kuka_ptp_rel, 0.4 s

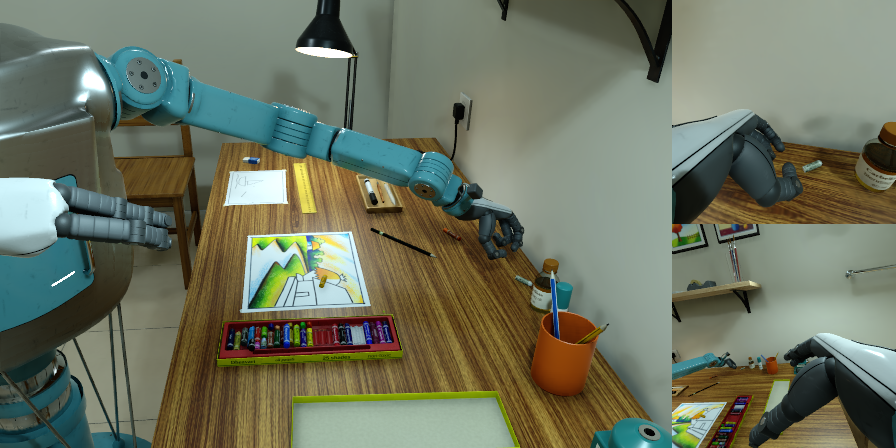R joints 73 37 -33 110 -87 67 -135, 486 -47 369, -30 74 -60, 86 49 17, 96, tips 15 -12 123, 21 106 124, 4 106 125. L joints 36 63 -24 60 36 -39 92, 569 689 39, 55 -10 -83, -18 -98 0, 11, tips 18 -29 106, 18 -66 107, 6 -44 74. Torso joints 225. Camera 896 -234 591, -56 69 -47, 77 63 1

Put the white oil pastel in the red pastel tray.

L: PTP_REL {A1 7.00, A2 -6.06, A3 -1.88, A4 -9.02, A5 -2.06, A6 1.98, A7 -4.58}
L: GRIP(11.2)
